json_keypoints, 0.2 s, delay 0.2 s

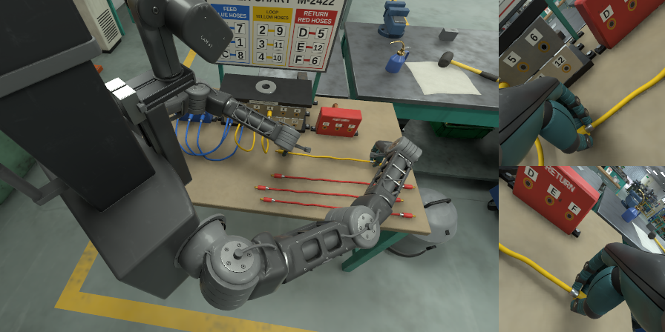R 768 -310 861, 5 -5 -100, 85 53 2, 11, tips 15 30 125, 24 55 125, 7 57 125, -10 43 56. L 580 1 836, -2 7 -100, -86 -51 -2, 14, tips 14 -28 125, 24 -56 126, 6 -58 126, -10 -40 66. Base. Camera -6 -341 1652, 42 40 -82, 69 -73 0
{"right": {"points": [762.1, -303.6, 980.5, 755.1, -318.0, 860.5, 781.5, -301.6, 861.0], "thumb": [15.1, 30.2, 125.0], "index": [23.8, 55.3, 125.0], "middle": [7.1, 57.3, 125.2], "ring": [-10.3, 43.4, 56.0]}, "left": {"points": [582.5, -7.4, 955.5, 565.1, -7.6, 835.6, 594.4, 9.6, 836.1], "thumb": [13.6, -28.0, 125.3], "index": [24.4, -55.5, 126.0], "middle": [6.3, -58.4, 125.8], "ring": [-9.9, -40.4, 66.4]}, "base": [0.0, 0.0, 0.000]}

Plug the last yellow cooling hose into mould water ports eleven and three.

{"right": {"points": [760.9, -302.0, 986.6, 758.5, -313.5, 866.7, 775.6, -302.9, 867.0], "thumb": [16.5, 46.4, 120.1], "index": [22.8, 48.7, 123.0], "middle": [6.0, 48.3, 121.1], "ring": [-10.3, 43.5, 56.0]}, "left": {"points": [582.3, -6.8, 961.3, 571.3, -2.5, 841.5, 588.6, 7.6, 841.9], "thumb": [16.6, -48.8, 119.1], "index": [22.3, -48.9, 122.9], "middle": [5.9, -51.1, 122.6], "ring": [-9.9, -40.4, 63.4]}, "base": [0.1, 0.1, 0.000]}
